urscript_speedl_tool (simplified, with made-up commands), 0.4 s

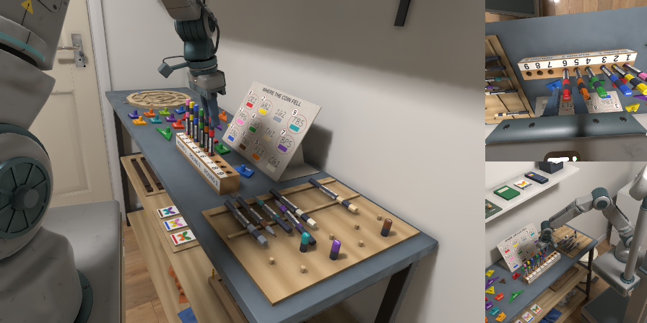R -60 244 744, 18 98 11, -50 0 87, 23. Base. Camera 391, 3 43 90, 100 -7 0

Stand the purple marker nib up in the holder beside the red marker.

speedl(in_tool([-0.009, 0.001, -0.045, 0.00, 0.00, 0.00]), a=5)
rq_move(207)
set_base([0.000, 0.000, 0.000])
